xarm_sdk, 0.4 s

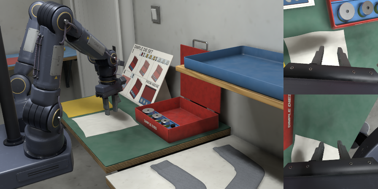R 354 -114 976, 0 0 -100, -93 -38 0, 36. L 448 33 963, 27 -21 -94, -29 -95 13, 36. Base. Camera -162 -1421 1514, 43 84 -32, 88 -47 -6
right.set_servo_cartesian([354.1, -114.1, 976.1, -179.9, -0.2, -67.7])
right.set_gripper_position(278)
left.set_servo_cartesian([448.4, 33.3, 963.1, 172.0, -18.6, -14.3])
left.set_gripper_position(279)
base.move(0.0, 0.0, 0.0)

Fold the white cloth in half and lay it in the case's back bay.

right.set_servo_cartesian([367.7, -73.0, 966.2, -179.7, 0.0, -80.4])
left.set_servo_cartesian([430.6, 82.3, 960.8, 179.4, -13.5, -43.6])
base.move(-0.1, 0.1, 0.0)
